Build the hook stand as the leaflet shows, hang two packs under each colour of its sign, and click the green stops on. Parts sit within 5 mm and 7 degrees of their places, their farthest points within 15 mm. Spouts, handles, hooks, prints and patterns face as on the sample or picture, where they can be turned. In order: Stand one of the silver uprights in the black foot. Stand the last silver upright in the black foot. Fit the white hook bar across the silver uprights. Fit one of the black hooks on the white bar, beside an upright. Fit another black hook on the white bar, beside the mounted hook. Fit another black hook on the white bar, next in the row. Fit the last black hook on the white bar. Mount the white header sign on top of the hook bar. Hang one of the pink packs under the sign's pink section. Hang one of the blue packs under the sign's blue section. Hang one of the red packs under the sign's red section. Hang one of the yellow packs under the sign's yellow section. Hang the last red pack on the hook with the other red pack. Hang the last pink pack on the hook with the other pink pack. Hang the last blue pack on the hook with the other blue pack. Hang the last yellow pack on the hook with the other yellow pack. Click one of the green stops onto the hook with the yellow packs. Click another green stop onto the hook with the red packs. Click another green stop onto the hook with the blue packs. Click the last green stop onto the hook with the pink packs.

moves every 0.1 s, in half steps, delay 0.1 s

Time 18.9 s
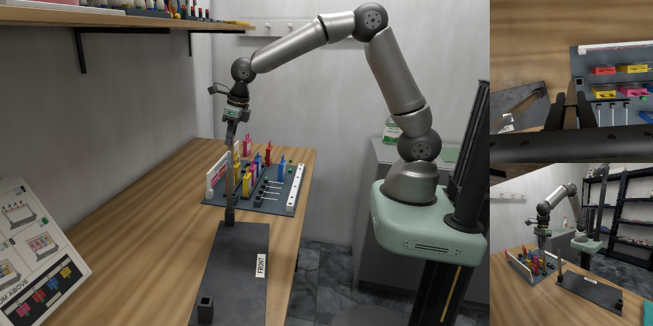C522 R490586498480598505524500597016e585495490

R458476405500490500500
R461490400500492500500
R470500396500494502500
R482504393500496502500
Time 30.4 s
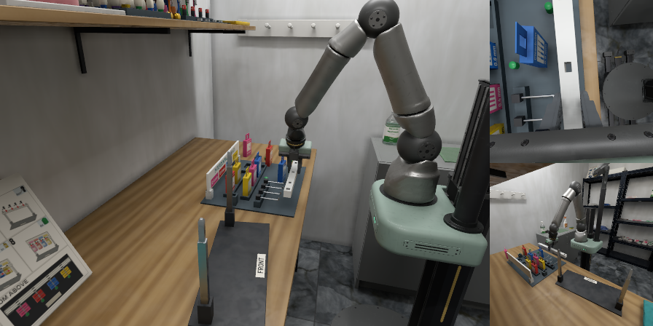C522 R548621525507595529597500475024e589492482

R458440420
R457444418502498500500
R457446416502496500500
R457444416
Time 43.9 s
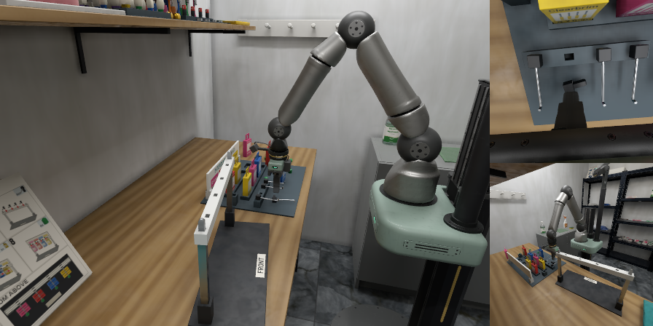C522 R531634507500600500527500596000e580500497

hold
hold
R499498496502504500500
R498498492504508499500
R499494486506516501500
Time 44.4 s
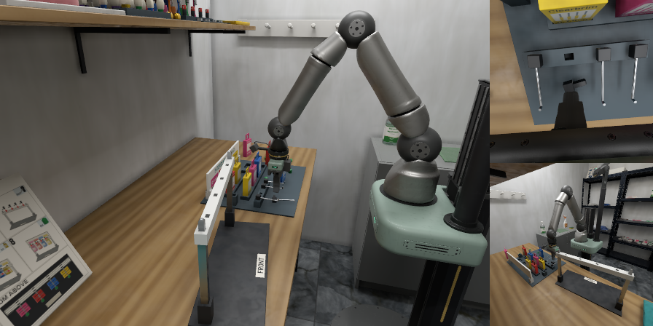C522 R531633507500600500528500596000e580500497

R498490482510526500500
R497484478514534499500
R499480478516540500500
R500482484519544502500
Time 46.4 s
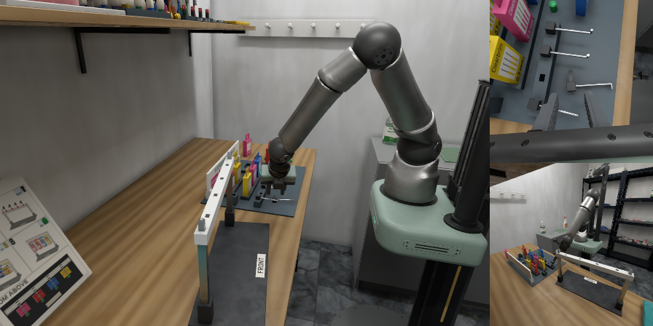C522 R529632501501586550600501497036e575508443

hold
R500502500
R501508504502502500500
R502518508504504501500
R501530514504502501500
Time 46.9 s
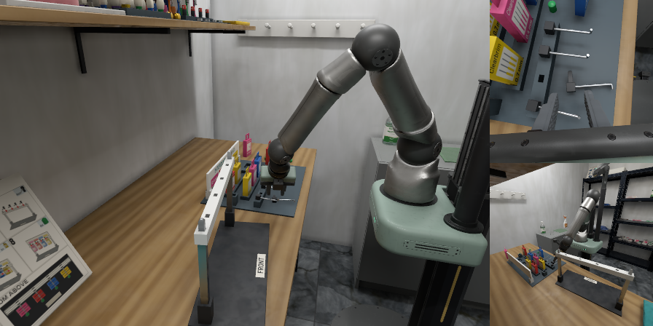C522 R530632502501586551600501496036e574509442

R500538518504502499500
R500534518
R501522512500500500464
R501510506
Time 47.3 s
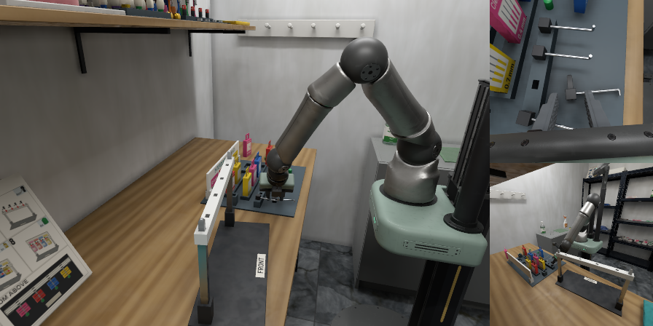C522 R530639505502585553600501495036e568516440

R500504502500500500500
hold
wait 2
R500500500
R500490500
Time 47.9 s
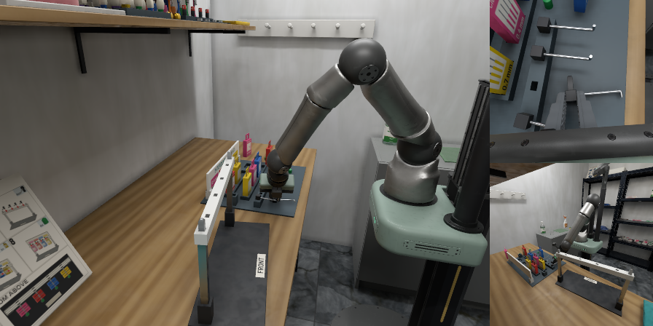C522 R530641506502585553600501495015e567517440

R499474496498500500500
R495452487492500502500e535450533
R489434474488502501500
R483426455482502500500
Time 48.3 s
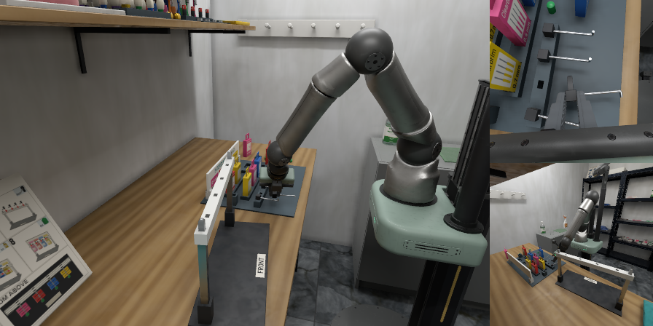C522 R529633504501587550600501495015e571511443

R476428436478500501500
R471434423476500504500
R467440417476500502500
R467444415476500502500
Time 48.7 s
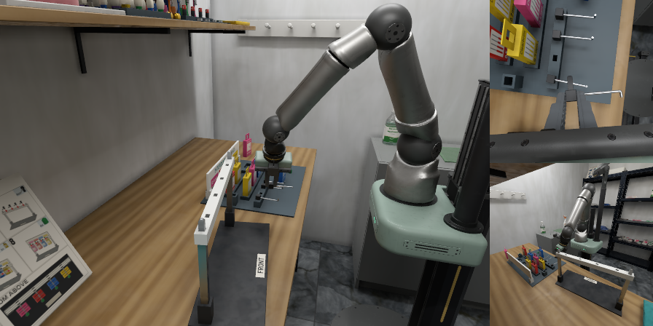C522 R524618489500594535600502494015e584498453

R466446414476502502500
R466448412476502502500
R466448414476500502500
R468446413474500502500
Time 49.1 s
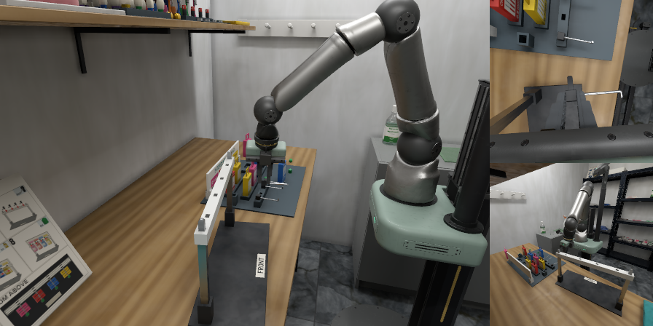C522 R517607472499598520600502493015e589494457

R468444413472500503500
R466444414472500503500
R467442415472502503500
R467442415470502503500
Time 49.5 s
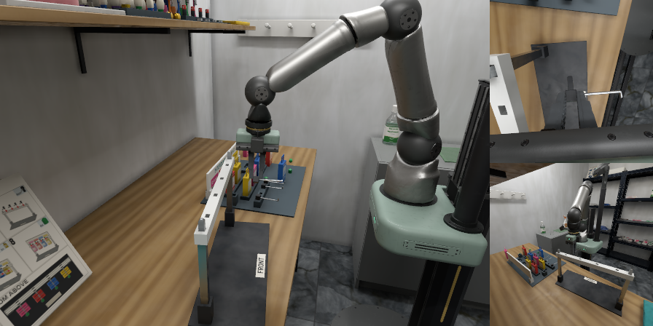C522 R509593451497600497600502492015e591493459

R466442414466500502500
R463446410464500503500
R461452407464500503500
R458460403462500503500
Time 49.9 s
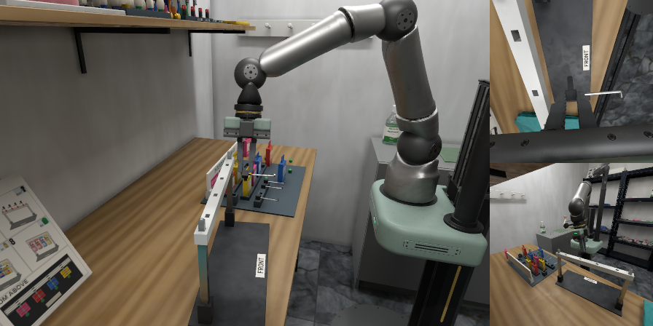C522 R502580431495596472600502491015e589494460

R455466402460500504500
R453474402455502503500
R453482402453502503500
R453494409454502505500
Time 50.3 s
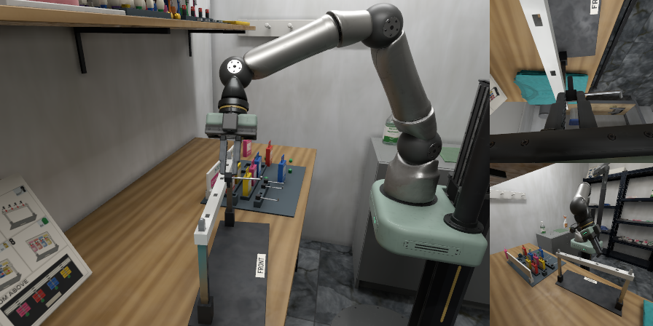C522 R492573409494582444600501490015e582498460

R459504417456500505500
R469512442460500504500
R481518464467502502500
R491516482478502501500
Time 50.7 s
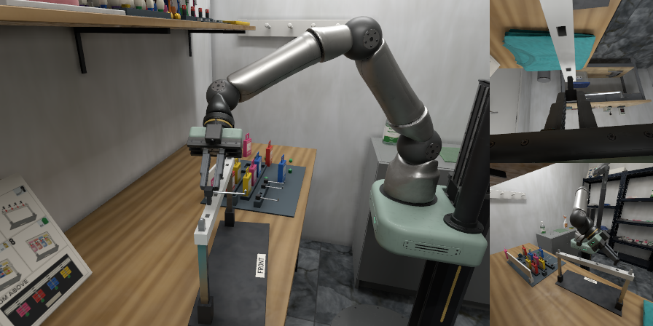C522 R484574394492561421600500490015e571505461

R496512491488500501500
R498506499494500501500
hold
hold
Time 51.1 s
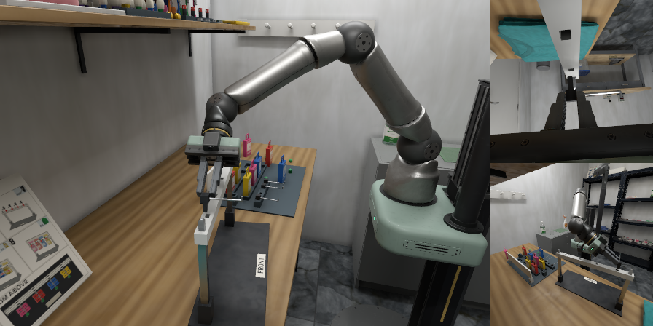C522 R483576392491554416599500490015e568507463

hold
R504508499502500500500
R506514499504500499500
R504518499
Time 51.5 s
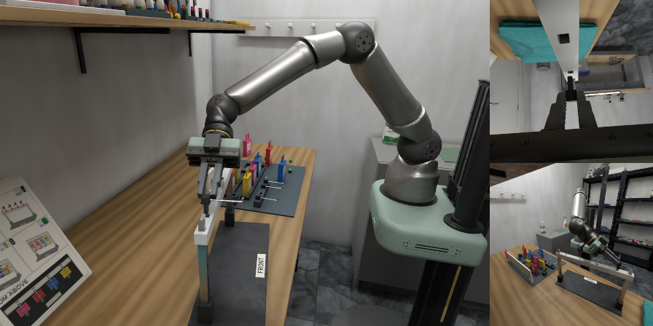C522 R484577392491554416599500490015e568507463

R502520500
R500524500
R500526500
R500522500
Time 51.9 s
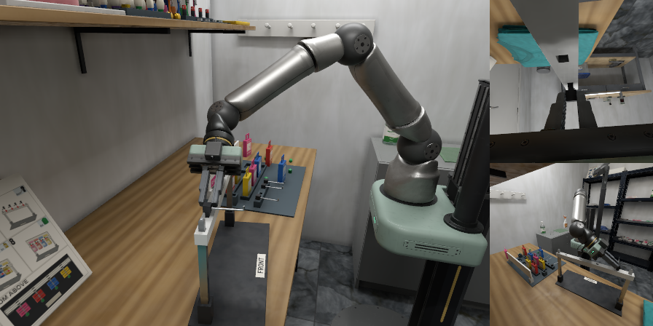C522 R484581391491555417599500490015e567508463

R500516500
hold
R500508500501500498500
hold
hold
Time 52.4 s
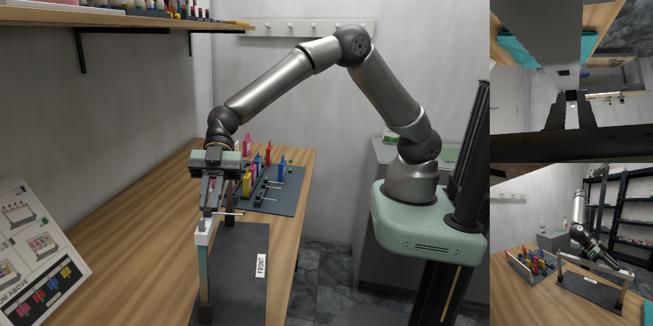C522 R484584391491555417599500490015e566509463

R500508500502500500517
hold
hold
R500498500
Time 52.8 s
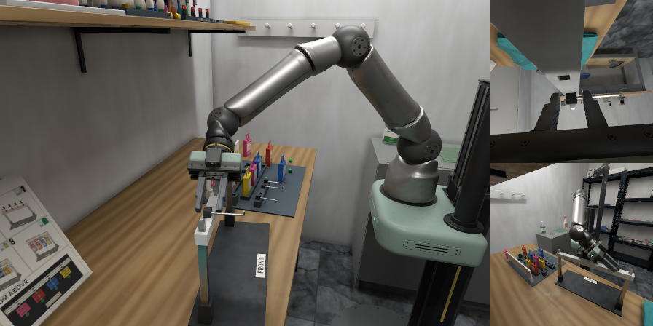C522 R484585391492555417599500490032e566510463

R500498502
R502492510
R503486520500498502500
R507480537503490505500
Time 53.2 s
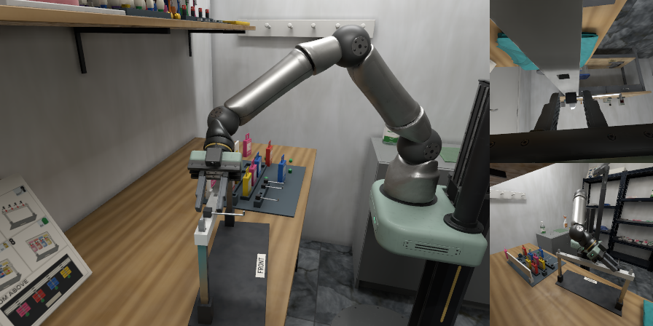C522 R484584392492555417599500490032e566509463

R513478554505482511500
R524480572509474518500
R536488586512466522500e520478524
R544498594514462523500e522478521
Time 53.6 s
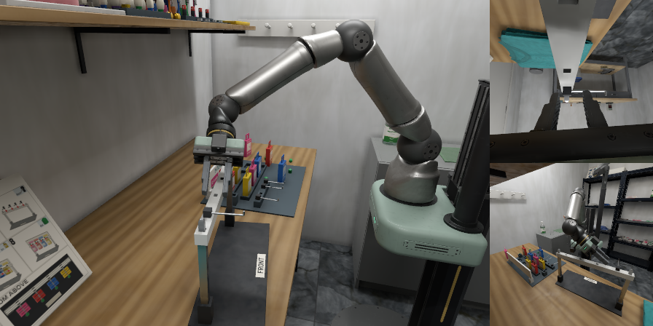C522 R487580401496557418600506499032e569506468

R546508596516462525504e525480525
R548516595520464524500
R547520598522464521500
R543524599524462521500
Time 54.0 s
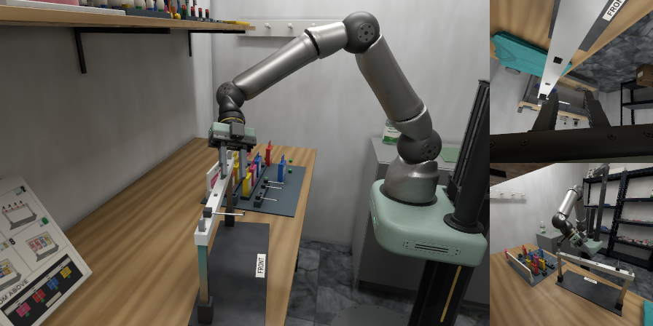C522 R497581425506568427592525531036e575501473

R539530600526464520500
R537534598528466520500
R533538599528468520500
R527542601529470518500
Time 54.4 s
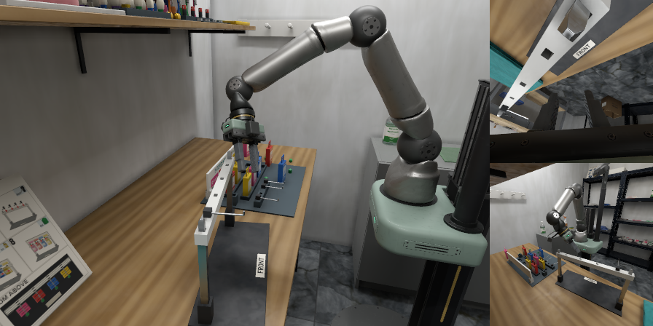C522 R505586444511580441578530555036e579498476

R522546600529472516500
R519552594526476512500
R517556593526480512500
R514558591526482512500
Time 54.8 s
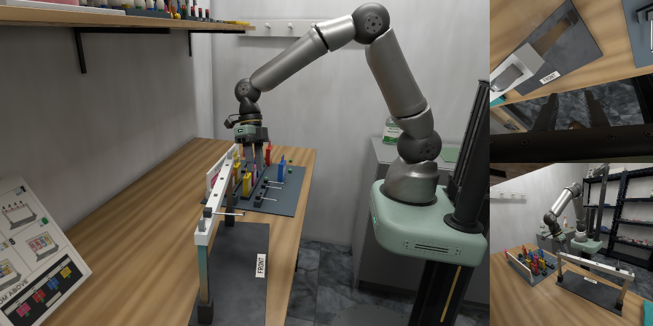C522 R511596465511592461559525577036e582496479

R514560589525482510500
R513566585525484510500
R509570580525486510500
R508568568523486509500
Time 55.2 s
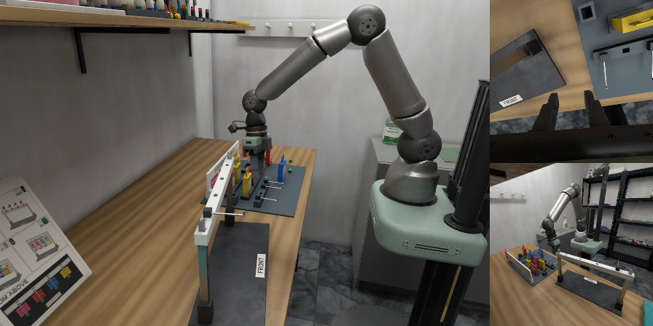C522 R514611488506598483544513589036e580497481

R505564554520488507500
R502548534516492506500
R502530516509496504500
R501514506505498503500
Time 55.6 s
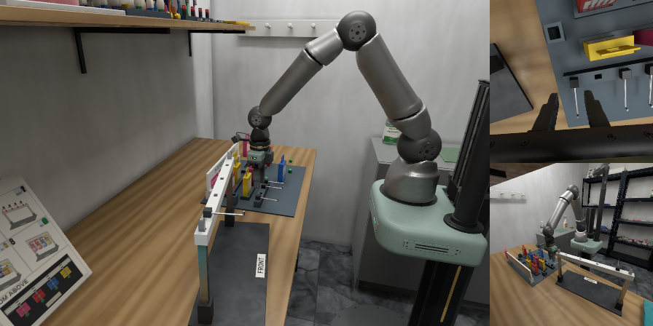C522 R515624500501600498536502593036e575501482

hold
hold
hold
R498510500
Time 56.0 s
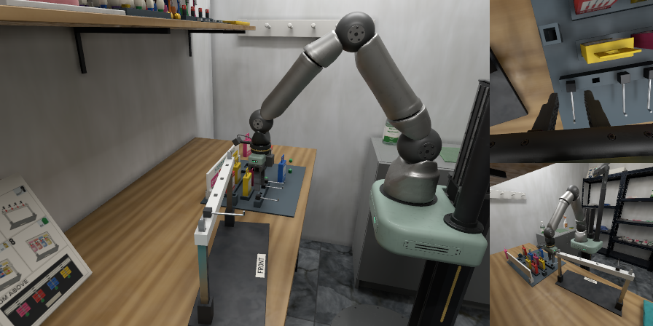C522 R515626500500600500535500594036e574501482

R496522501
R496536501
R498546500
R500542500
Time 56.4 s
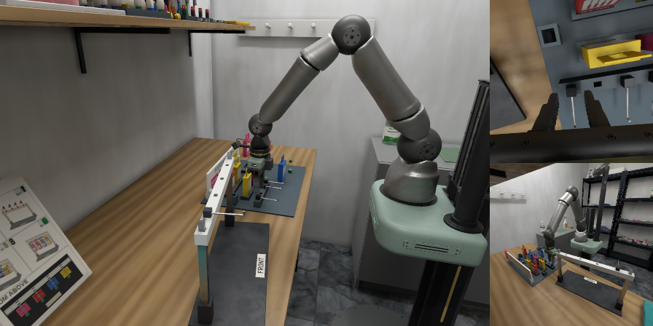C522 R515629501500600500535500594036e571504482

R500528500
R500512500502500500500
hold
R500500500
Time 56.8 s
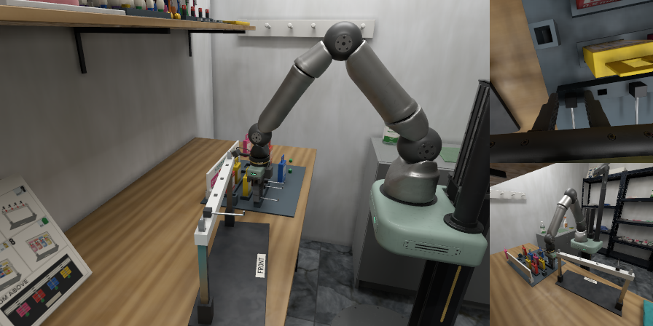C522 R515637501500600500535500594036e567507483

R500500502500500500464
hold
hold
hold
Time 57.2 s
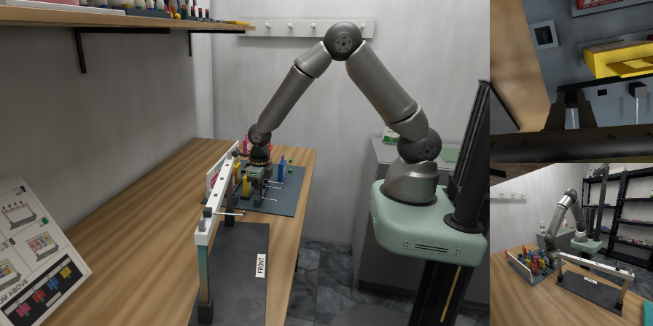C522 R514637501500600500535500594015e567507482

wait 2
R500498500
R500486500
R500470498
R499444494500496500500
R497426486500490500500
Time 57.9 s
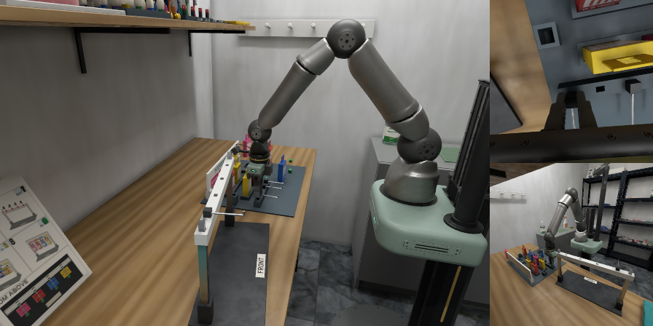C522 R514633501500600501534499594015e569506482

R489414466498486500500
R483412447498484499500
R477414433500484498500
R476418430500488500500
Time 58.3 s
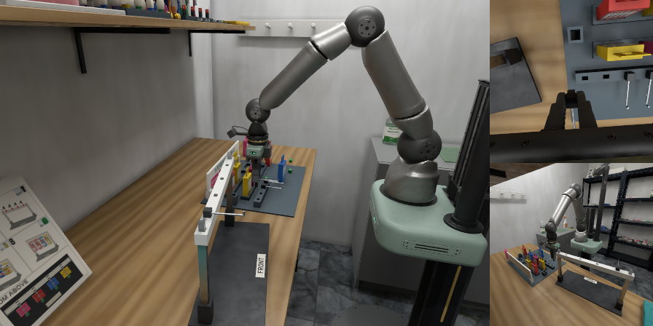C522 R512616494500600500526500597015e579498479

R476418430498490500500
R477418432498492500500
R476420430500494500500
R476422426500494500500
